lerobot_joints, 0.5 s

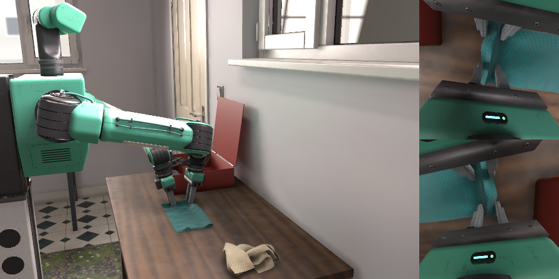R joints 77 2 -107 74 93 -76 -109, 527 75 17, -21 -5 -98, -1 100 -4, 28. L joints 60 31 -94 117 46 -83 89, 451 72 16, 21 -1 -98, 0 -100 1, 29. Torso joints 686. Base. Camera 130 -1332 618, 32 92 -23, 94 -33 -2
{"right_j1.pos": 77.3, "right_j2.pos": 2.1, "right_j3.pos": -107.2, "right_j4.pos": 73.8, "right_j5.pos": 93.4, "right_j6.pos": -75.7, "right_j7.pos": -108.7, "right_grip.pos": 25, "left_j1.pos": 59.8, "left_j2.pos": 31.3, "left_j3.pos": -94.2, "left_j4.pos": 116.6, "left_j5.pos": 45.6, "left_j6.pos": -83.3, "left_j7.pos": 89.4, "left_grip.pos": 26, "t1.pos": 686.2, "forward.pos": 0.0, "left.pos": 0.0, "turn_left.pos": 0.0}

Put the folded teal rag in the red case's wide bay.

{"right_j1.pos": 78.1, "right_j2.pos": 2.7, "right_j3.pos": -108.6, "right_j4.pos": 74.8, "right_j5.pos": 93.8, "right_j6.pos": -74.9, "right_j7.pos": -108.3, "right_grip.pos": 16, "left_j1.pos": 59.7, "left_j2.pos": 30.1, "left_j3.pos": -94.2, "left_j4.pos": 115.8, "left_j5.pos": 45.6, "left_j6.pos": -83.7, "left_j7.pos": 89.6, "left_grip.pos": 16, "t1.pos": 685.8, "forward.pos": -0.2, "left.pos": 0.2, "turn_left.pos": 0.0}
